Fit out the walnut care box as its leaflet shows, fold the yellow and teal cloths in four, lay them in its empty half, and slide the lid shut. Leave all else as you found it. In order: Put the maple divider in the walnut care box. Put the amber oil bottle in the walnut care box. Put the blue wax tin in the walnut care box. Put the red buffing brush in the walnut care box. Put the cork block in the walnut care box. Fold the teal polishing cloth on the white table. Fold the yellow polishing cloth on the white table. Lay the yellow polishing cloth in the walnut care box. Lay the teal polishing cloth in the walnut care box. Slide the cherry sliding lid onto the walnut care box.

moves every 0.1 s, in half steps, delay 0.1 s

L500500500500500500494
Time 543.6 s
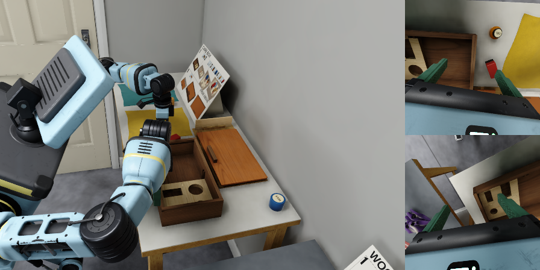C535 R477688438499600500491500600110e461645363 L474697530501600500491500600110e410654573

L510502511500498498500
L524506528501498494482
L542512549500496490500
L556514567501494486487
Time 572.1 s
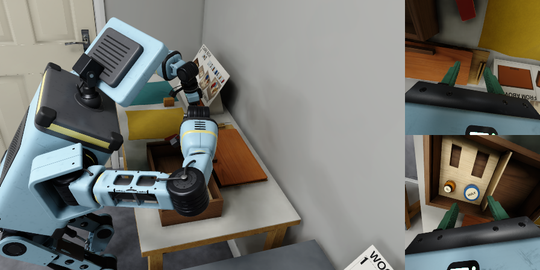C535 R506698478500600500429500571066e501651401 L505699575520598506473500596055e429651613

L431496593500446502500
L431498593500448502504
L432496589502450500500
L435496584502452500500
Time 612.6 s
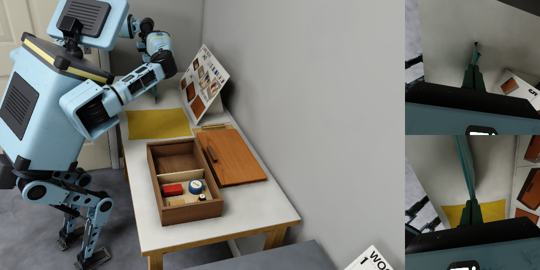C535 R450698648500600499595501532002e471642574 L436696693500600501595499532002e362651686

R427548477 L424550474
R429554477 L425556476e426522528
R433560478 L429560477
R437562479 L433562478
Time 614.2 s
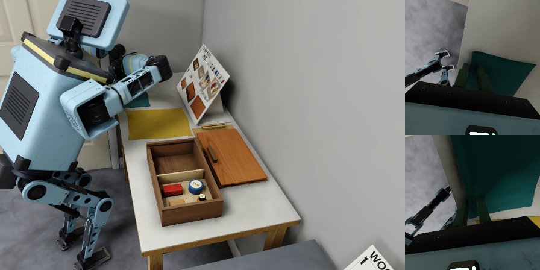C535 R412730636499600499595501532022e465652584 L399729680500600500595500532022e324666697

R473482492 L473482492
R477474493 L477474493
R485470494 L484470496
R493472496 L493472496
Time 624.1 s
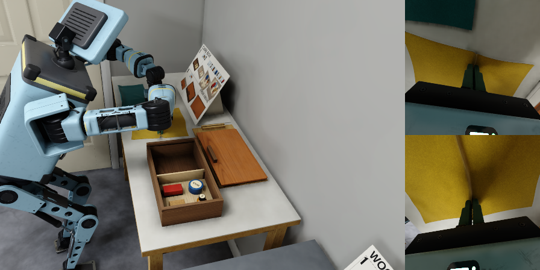C535 R466732575499600499597501523004e471658501 L457730621501600500597499523002e396666667

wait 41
R500504498 L500502500
R500502498 L500498500
R500498498 L500496500
R500496498 L500494500
L500494500
R500498500
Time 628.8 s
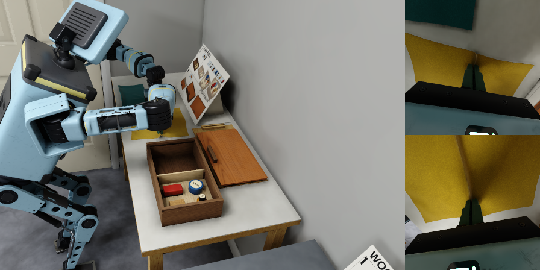C535 R466731575498600499597502523003e471658500 L457729621501600500597499523002e396666667

hold
hold
hold
R502478500 L502478500
R506452501 L508452502
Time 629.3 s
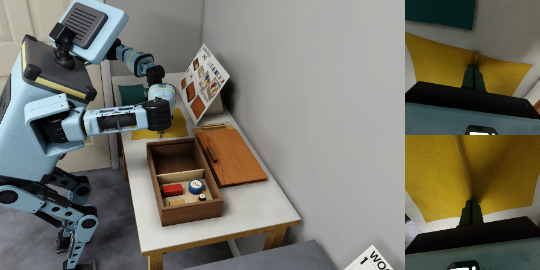C535 R466731575498600499597502523003e471658500 L457729621501600500597499523002e396666667

R514432503500500498495 L516432504
R521424505 L521426505
R532418505 L531418507e512456482
R537414507 L539414509
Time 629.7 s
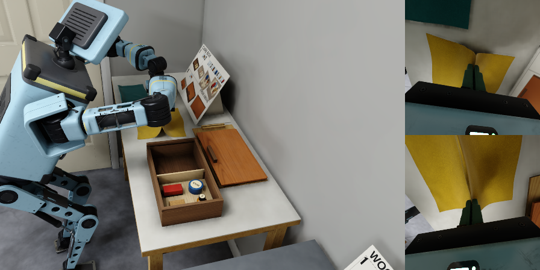C535 R469718576499600500597501523002e470652500 L460716622501600500597499523002e396660666

R541410510e489460514 L543410510
R539414509e487460511 L539416509
R516432504 L516434504
R486460497 L484462496
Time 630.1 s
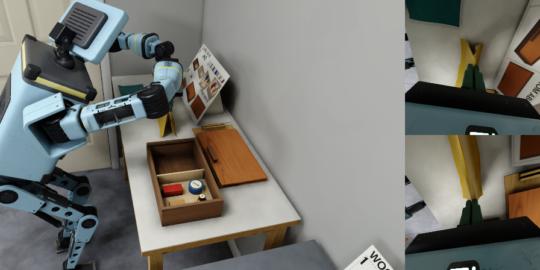C535 R477699578499600500597501523002e468644501 L468697624501600500597499523002e400651660

R457498490 L455500492
R434528485 L433530487
R424544482 L424544484e459514546
R424546482 L422546484
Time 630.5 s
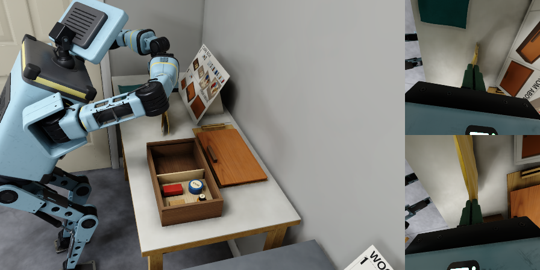C535 R469697576500600499597501523002e468642499 L460696622501600500597499523002e396650664

R426548483e502504492 L424548482
R428554483 L428554483
R434558485 L431558486
R435562487 L433564487
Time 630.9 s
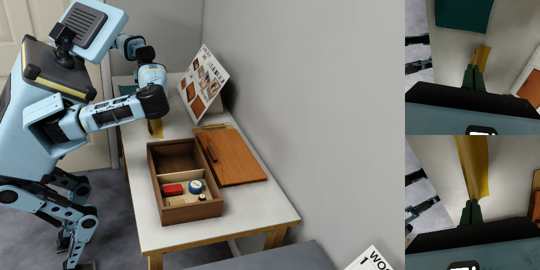C535 R454707572500600499597501523002e468643497 L445706618501600500597499523002e389654672

R437564487 L438564485
R440564486 L438564485e479522518
R444558487 L442558486
R449550488 L449548488
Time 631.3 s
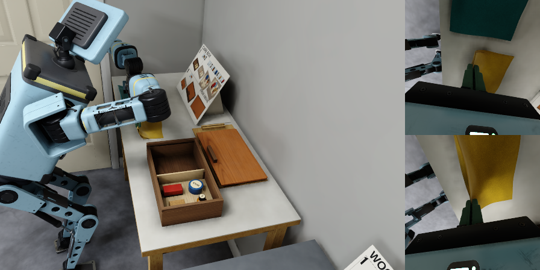C535 R440721569499600499597501523002e470648500 L431720615501600500597499523002e384660676

R459540490 L461538491
R471528493500500502520 L470526495500500500520
R484514496 L482514496
hold
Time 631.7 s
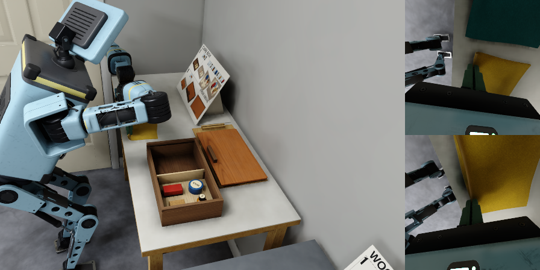C535 R431729567499600499597501523005e470653504 L422728613501600500597499523005e381664678

hold
R498498500 L500498500
R488494497 L488496497
R477490495e496486507 L476490497
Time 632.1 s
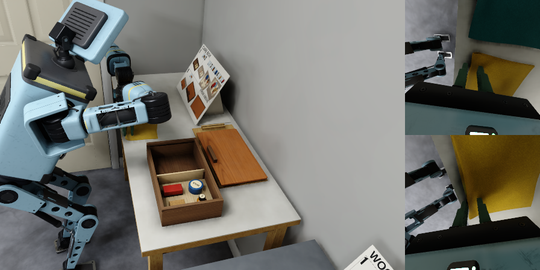C535 R430730567498600499597502523022e470653504 L421729612501600500597499523022e381664678

R473482494 L472482496
R475474494 L477474495
R484470496 L484470496
R492472498 L492472498
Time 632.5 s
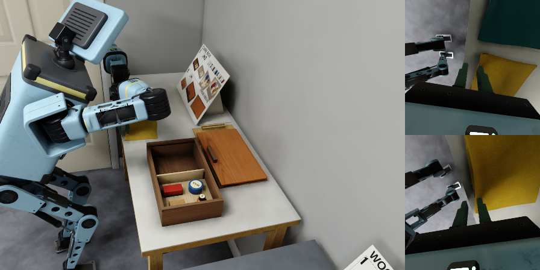C535 R425726566499600499597501523022e469650506 L416725611501600500597499523022e379663679

R498484500 L496484499
hold
R500500500
hold
R500496500 L500496500
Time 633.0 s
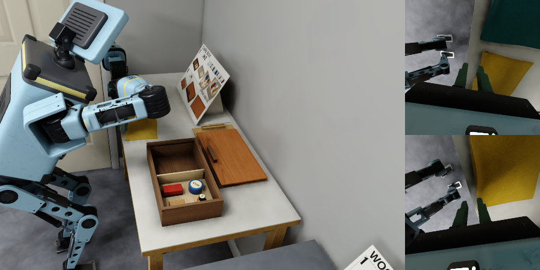C535 R424723565499600499597502523022e469648505 L415721611501600500597499523022e379661679

R500478500 L500478500
R501460502502504500504 L501460504500504500504e496474501
R509458514500522500500e497480493 L503460521500518500500e477476509
R518472527500542500506e492478506 L507472543500536500505e461490516
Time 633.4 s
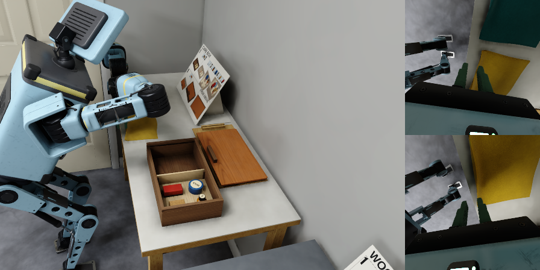C535 R424718565498600500598502522026e468645504 L415717612501600500598499522026e378658679

R524488536500556500500 L509490566500552502500e449508527
R529496542500564498505 L513500577500562500506e442512528
R531504544500568500500 L512508581500566500500
R531504544500570500506 L510508580500568500506
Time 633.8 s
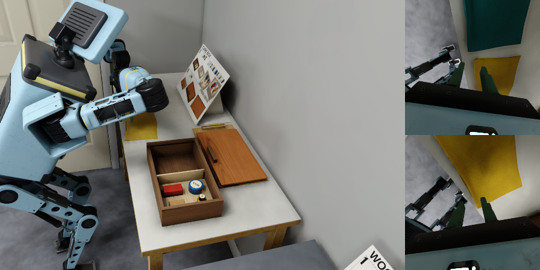C535 R429714573499600500599501484037e467641507 L417713624501600500599499487037e368658684

R529504544500570500500 L510506580500568500500
R529504544500568498505 L512506579500566500505
R531504542500568498500 L512506579500566500500
R531504542500568500505e489492528 L512506579500568500505e467504511
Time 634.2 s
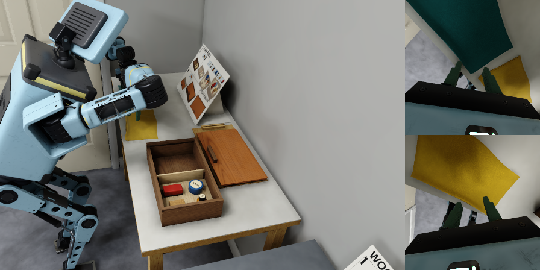C535 R435715582499600500577500437048e465642513 L419715641500600499581499442048e357662688

R529504542500566500500 L511506576500566500500e472502506
R526504539500562500503 L510506570500558498503e474504504
R521502532500550500500 L507506557500546498500
R515500522500534498500 L505502540502534500500
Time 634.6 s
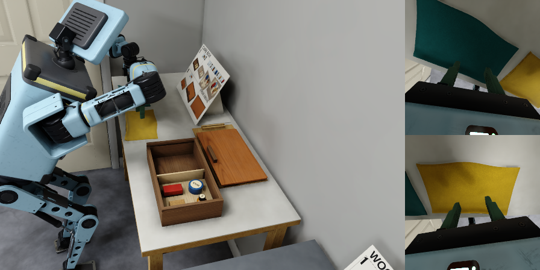C535 R442716591499600500538500408056e463641519 L421716658500600499546499411056e351663689

R508504510500518498500 L502504519502518500500
R503500503 L501500504
hold
L500500500500500500500
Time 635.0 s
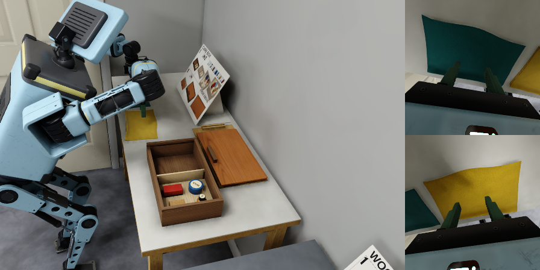C535 R444717594500600500522500403056e462641522 L422717663500600500531500405056e349664689

hold
R500504500 L500502500
R495520497500502502500 L500518500498502500500
R491538494498504501500 L502536500
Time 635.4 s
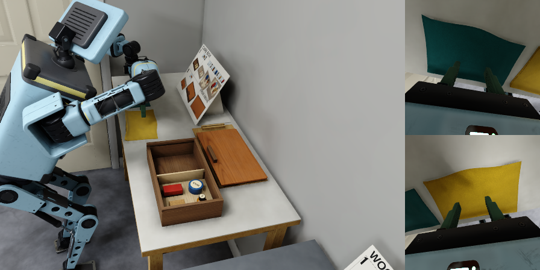C535 R444717594500600500522500403056e462641522 L422717663500600500531500405056e349664689

R489550493498506500500 L501546502498502500500
R489554493498508500500 L500548500498502500500
R491546494 L500540500498502500500
R497536497 L500530500
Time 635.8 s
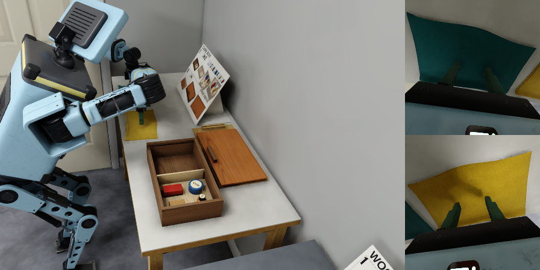C535 R441728592500600498518498402056e463645524 L422727663500600498529498404056e349667690

R500524500 L500520500
R500516500 L500514500
R500508500 L500508500
hold
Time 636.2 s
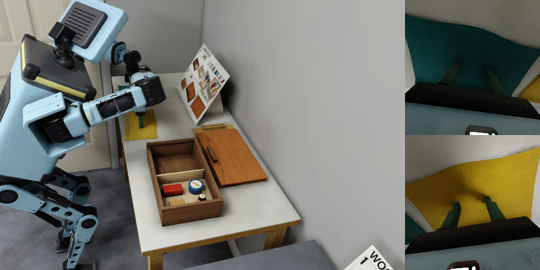C535 R441732592500600499518499402056e463648525 L422730663501600498529498404056e349669689

hold
R500506500502500500500 L500506500501500502500
R500506502506500501500 L500504502505500503500
hold
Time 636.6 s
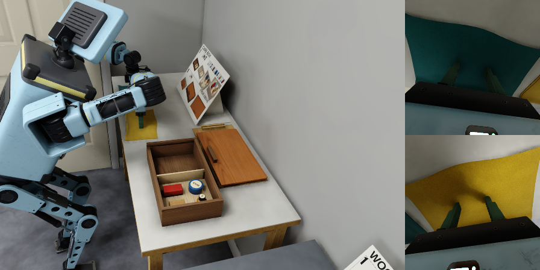C535 R441732592500600500518500402056e463648524 L422730663500600500529500404056e350669689

L500504502502500500500
R500506502502500500500
hold
hold
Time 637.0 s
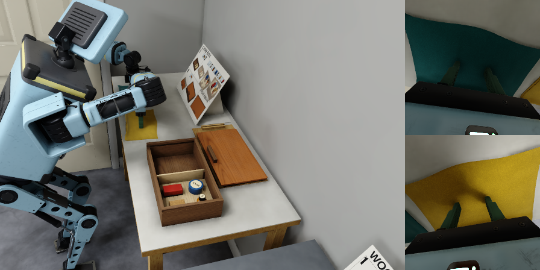C535 R441731592500600501517501402056e463648523 L422730663500600501529501404056e350669689

R500506500498500501500 L500506502498500500500
R500506500496500501500 L500506500
R500506500
L500506500500500502500
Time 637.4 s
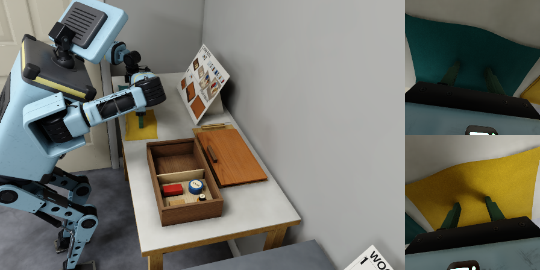C535 R441732592500600499517499402056e463648524 L422730663500600500529500404056e350669689

R500506500500500500490 L500506500500500502490
R500506500500500500490 L500506500500500500490
R500506500500500500490 L500506500500500500490
R502506500500500500490 L500506502500500502490
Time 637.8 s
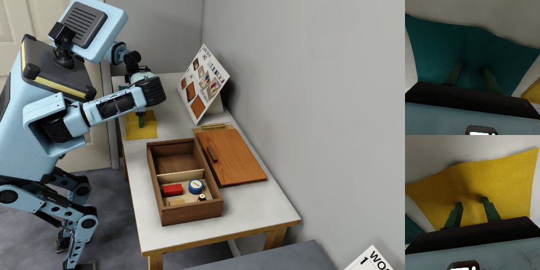C535 R441732592500600500517500402040e463648524 L422730663500600500529500404047e350669689

R502506500500500500490 L500506502500500502490
R500506500500500500490 L498506500500500500490
R500506500500500500490 L498506500500500500490
R500506500500500500490 L498506500500500502490
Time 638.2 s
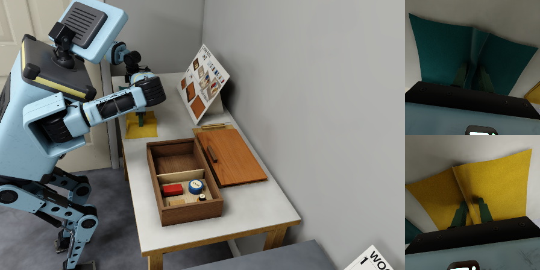C535 R441732592500600500517500402018e463648524 L422730663500600500529500404026e350669689

R500506500500500502491 L500506500500500502490
R500506500500500502491 L500506502500500500491
R500506500500500500495 L500506502500500500492
R500506500500498500495 L498506501500500502495
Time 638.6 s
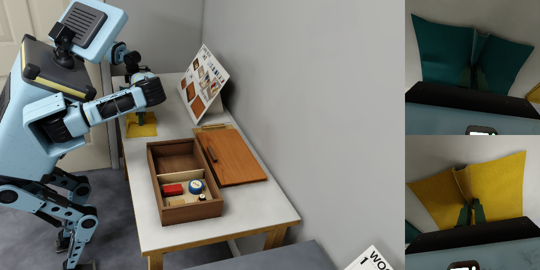C535 R441731592500600500517500401008e463648524 L422730663500600500529500404010e350669689

L498506501500500502495e504494499
R502508500500500500500
hold
hold
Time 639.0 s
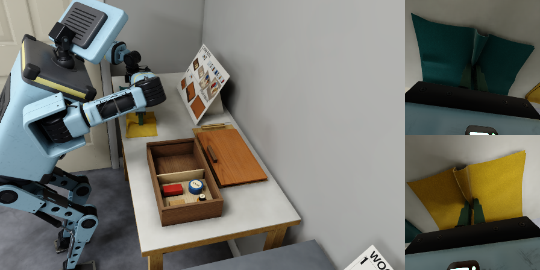C535 R441731592500600500518500402008e463648524 L422730663500600500529500404009e350668689

L500506500
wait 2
R502504500 L500502502
R502502500 L500500502
R502500500 L500496500
R500496500 L500494500
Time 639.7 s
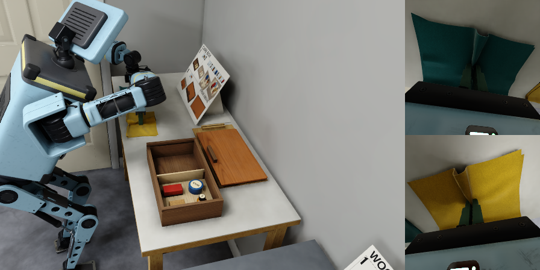C535 R441731592500600500518500402003e463648524 L422730663500600500529500404008e350668689

hold
L500498500
hold
hold
L500506500
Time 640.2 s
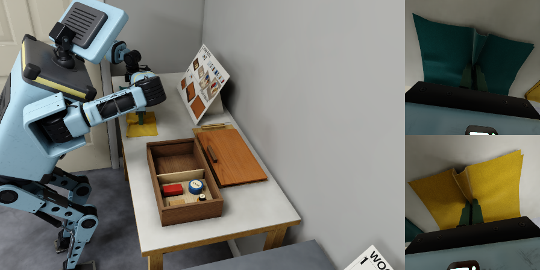C535 R441731592500600500518500402003e463647524 L422729663500600500529500404008e350668689

L500512500500500500540
L500512500500500500540
L500506500500500500540
L498506500500500500531
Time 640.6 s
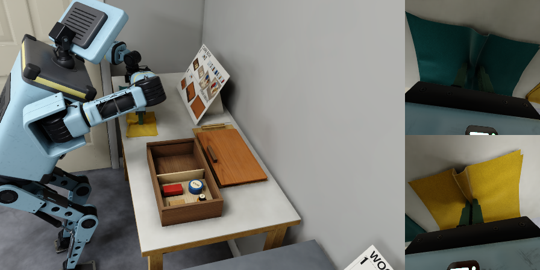C535 R441731592500600500518500402003e463647524 L422730663500600500529500404039e350668689

hold
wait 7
L500504500
L500500498
L500494498
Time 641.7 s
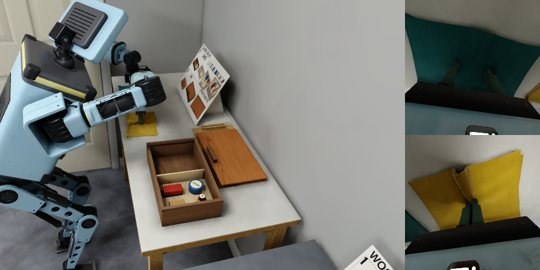C535 R441731592500600500518500402003e463647524 L422730664500600500529500404056e350668689

L501496496
L502500492
L501506494
L500508498
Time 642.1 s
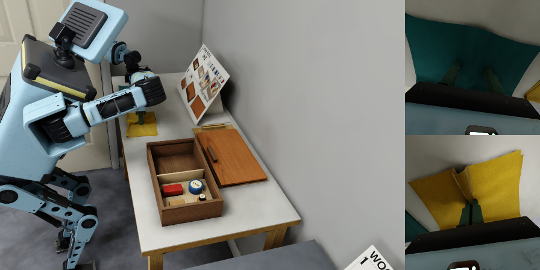C535 R441731592500600500518500402003e463647524 L423730662500600500529500404056e350668689

L500508500
L500506500500500500490
L500506502500500502490
L500506502500500502490
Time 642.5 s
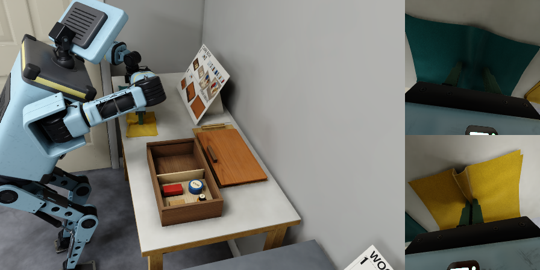C535 R441731592500600500518500402003e463647524 L423730662500600500529500404046e351668689

L500506502500498500490
L500506502500498500490
L498506500500500500490
L498506500500500500490
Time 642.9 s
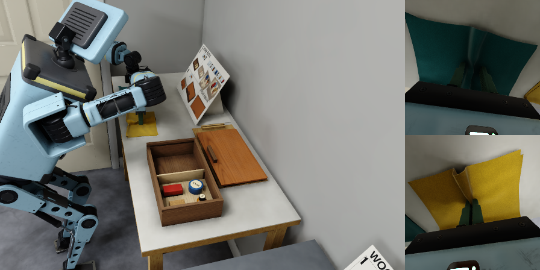C535 R441731592500600500518500402003e463647524 L423730662500600500529500404027e351668689

L498506500500500502490
L498506501500500502490
L500506502500500500491
L500506502500500500493
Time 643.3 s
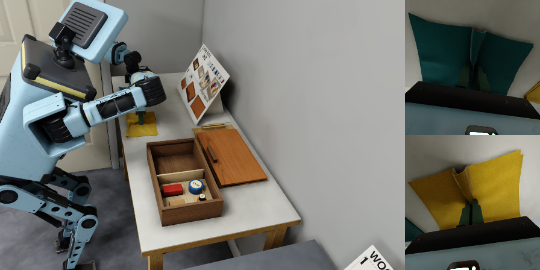C535 R441731592500600500518500402003e463647524 L423730662500600500529500404009e351668689

hold
L500506500500500502495
hold
hold
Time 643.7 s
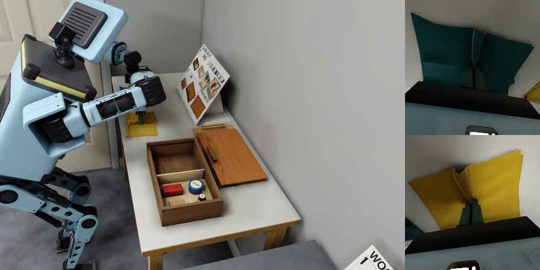C535 R441731592500600500518500402003e463647524 L423730663500600500529500404003e351668689

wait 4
L498502500
L498498500
L500496500
L500494500
hold
L500498500
